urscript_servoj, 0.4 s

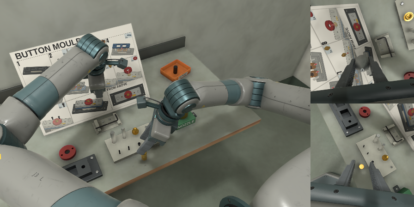R joints 59 6 -71 117 -131 97 39, 488 146 90, 24 35 -90, 83 -56 0, 44. L joints 81 38 -79 97 -117 81 135, 745 210 145, 42 -2 -91, -88 22 -41, 41. Torso joints 684. Base. Camera 52 300 761, 63 -29 -72, -43 -90 -1
servoj([1.0344, 0.1068, -1.2322, 2.0414, -2.2808, 1.6945, 0.6806]) # right
rq_move(167) # right
servoj([1.4174, 0.6665, -1.3814, 1.6845, -2.0355, 1.4204, 2.3521]) # left
rq_move(173) # left
set_torso([0.684])
set_base([0.000, 0.000, 0.0000])

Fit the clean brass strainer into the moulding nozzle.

servoj([1.0220, 0.1116, -1.2417, 2.0377, -2.2942, 1.6808, 0.6754]) # right
servoj([1.4180, 0.6673, -1.3811, 1.6863, -2.0356, 1.4211, 2.3528]) # left
rq_move(254) # left
set_base([0.000, 0.000, -0.0003])
